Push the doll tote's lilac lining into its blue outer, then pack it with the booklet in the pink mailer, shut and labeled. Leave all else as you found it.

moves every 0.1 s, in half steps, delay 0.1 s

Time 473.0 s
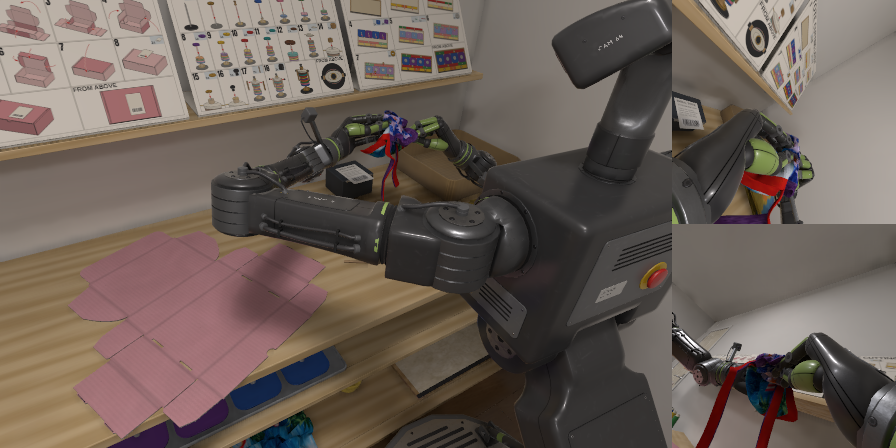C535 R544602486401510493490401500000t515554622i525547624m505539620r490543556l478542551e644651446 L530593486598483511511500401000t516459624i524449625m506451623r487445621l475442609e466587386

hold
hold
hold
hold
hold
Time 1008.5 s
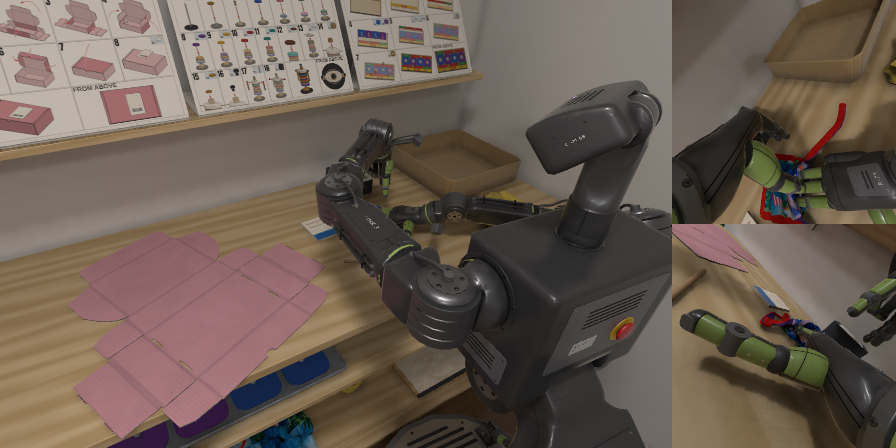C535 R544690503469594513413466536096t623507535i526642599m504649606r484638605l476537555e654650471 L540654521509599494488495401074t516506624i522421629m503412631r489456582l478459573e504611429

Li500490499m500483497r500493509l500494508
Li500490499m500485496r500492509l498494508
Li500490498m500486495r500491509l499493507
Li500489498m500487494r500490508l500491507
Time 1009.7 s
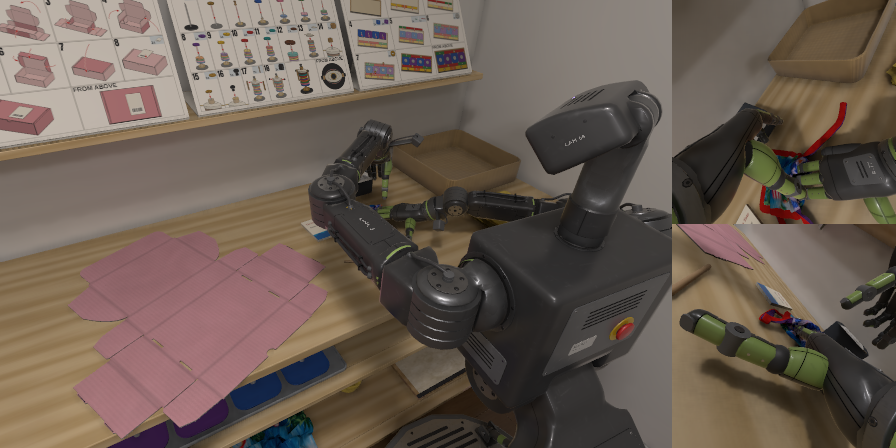C535 R546689504473596512409471530096t623507535i526642599m504649606r484638605l476537555e655646474 L538653518512599495493496400096t515510624i522387621m504377622r486411610l474421596e500611426

R513496512500486497500 L496494485502494499500r500491501l498490500
R513498512500486497500 L496496485502494499500r500494502l498492500
R512496514499486498500 L495496488500494497500r500495502l499495501
R510496512499486498500 L498496491r500495502l499495501
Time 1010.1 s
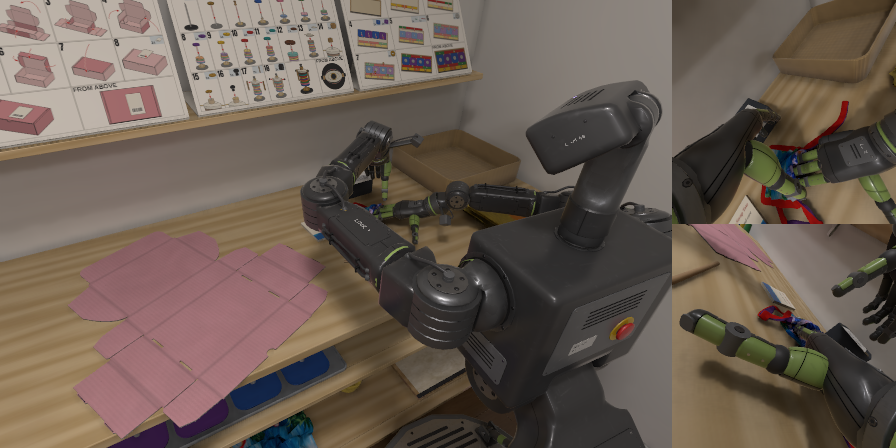C535 R549689507474596510406473521096t623507535i526642599m504649606r484638605l476537555e656642475 L538653516513599496497497400096t515510624i522383619m504377622r486401612l471410596e497611425

R510496512502486499500 L498496494500498500500r500494501l499496501e496492495
R512498511502486499500e498492504 Lr500494501l499495501
R513498512499486498500 Lr499494501l499495500
R512496514499486498500 L500498497r499495501l499495500
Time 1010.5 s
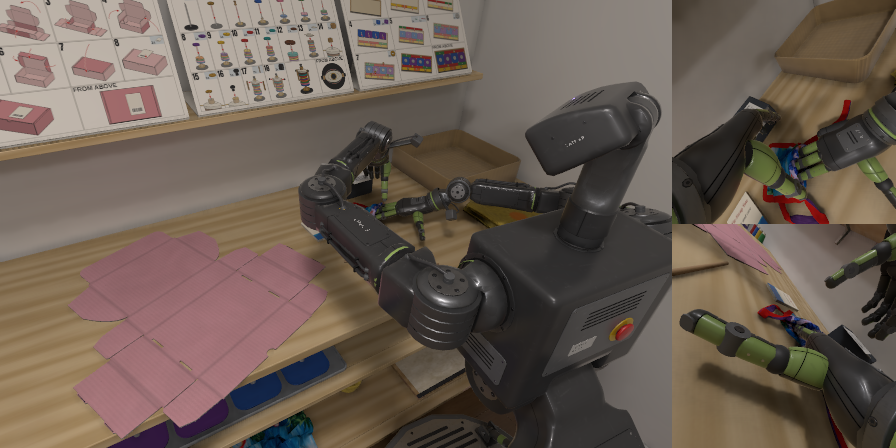C535 R552688510474596506404473510096t623507535i526642599m504649606r484638605l476537555e656640476 L537652515513599496498497400096t515510624i522383619m504377622r486392614l470402598e496609424

R512498511500486497500 Lr499494500l499495500
R510496512502486499500 Lr500494500l499495500
R509496511500488500500 Lr500494500l499495499
R508496506500492500500 Lr500494499l499495498
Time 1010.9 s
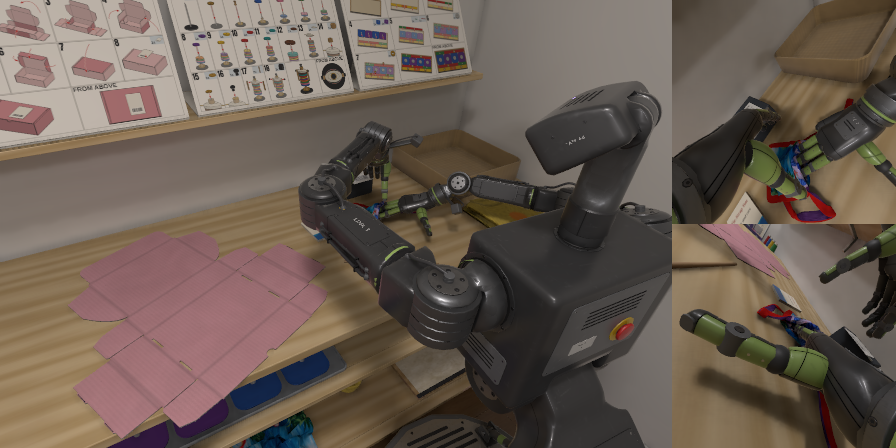C535 R554688513474597504403474500096t623507535i526642599m504649606r484638605l476537555e654641476 L537653515513599496498496400096t515510624i522383619m504377622r485385614l469396598e496609424

R505496503500494500500 Lr500494499l499495498
Lr500494499l499496499
Lr500495499l499496499
Lr499494498l499496498
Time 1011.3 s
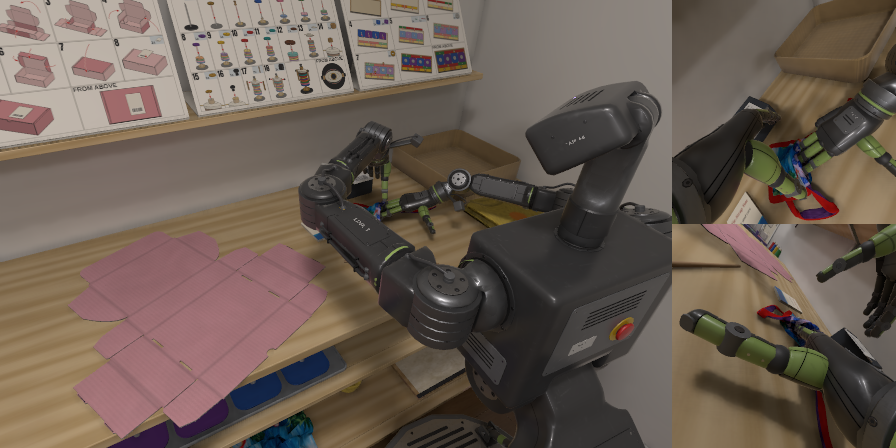C535 R555688514474596502404474497096t623507535i526642599m504649606r484637605l476537555e653641476 L537653515513599496498496400096t515510624i522383619m504377622r485376613l467390595e496609424

Lr499494498l499496498
R500498497 Lr499494497l499496498
Lr500494497l499496498
R504496499500500503500 Ll499496497
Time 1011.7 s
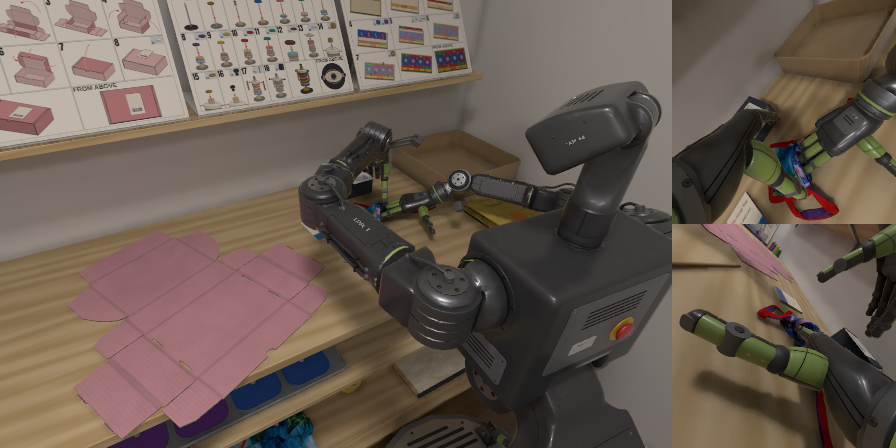C535 R555688514474597502403474497096t623507535i526643599m504649606r484638605l476537555e653641476 L537653515513599496498496400096t515510624i522383619m504377622r484368609l466384592e496609424

R512492498501500504500 Ll498496496
R516492497 Ll499497497
R520492496500502503500
R523492496
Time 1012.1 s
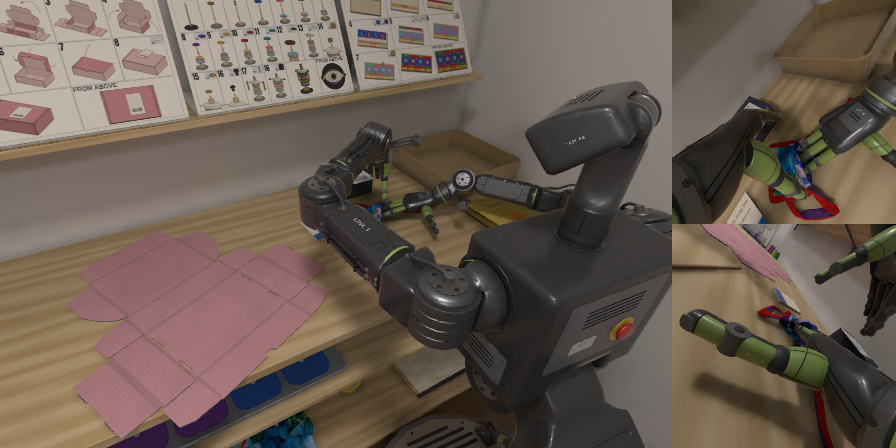C535 R557687514472596503404472497096t623507535i526643598m504649606r484637605l476537555e656641475 L537653515513599496498496400096t515510624i522383619m504377622r484366608l464380589e496609424

R526492497500502500500
R525494495500502497500
R525494495i500501499
R523494496
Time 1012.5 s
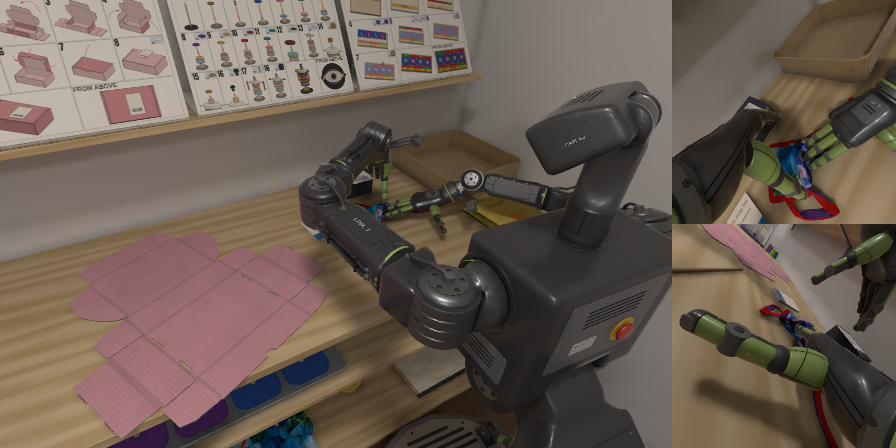C535 R563686513472596503404472498096t623507535i526643598m504649606r484638605l476537555e662641474 L537653515513599496498496400096t515510624i522383619m504377622r484366608l464380589e496609424

R524494498500502500500
R523494496e519490497
R516494497499502498500
R509494498i500499501
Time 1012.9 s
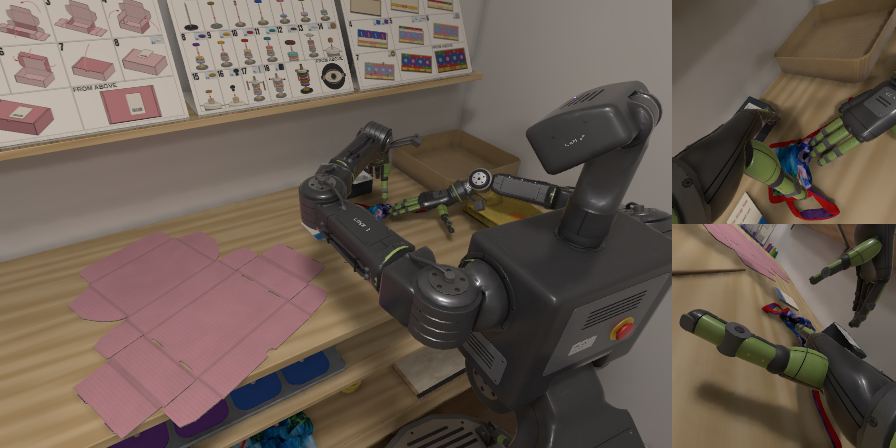C535 R568685513472596503404472500096t623507535i526643597m504649606r484637605l476537555e666640473 L537653515513599496498496400096t515510624i522383619m504377622r484366608l464380589e496609424

hold
Ri500499501
R500498497i500498502
hold
R500496497
R499490498
R499482498
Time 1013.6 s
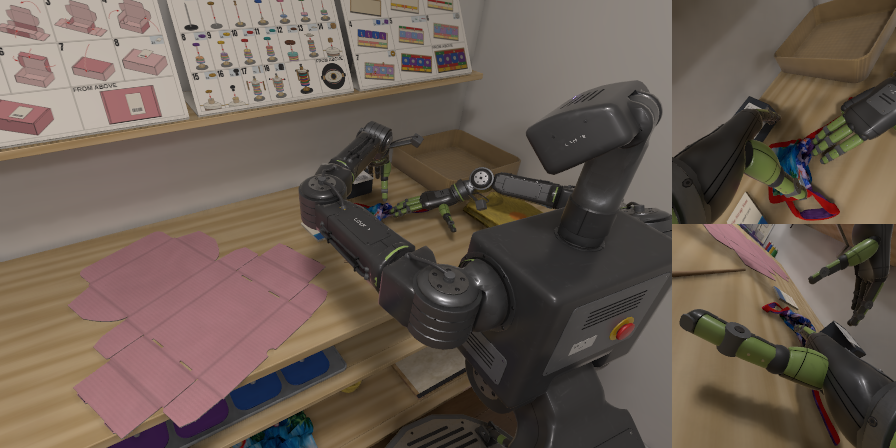C535 R569685513473596503404473500096t623507535i526641600m504649606r484637605l476537555e668639473 L537653515513599496498496400096t515510624i522383619m504377622r484366608l464380589e496609424

R500470497
R500460497
R505452493500504497500
R512450487499510496500
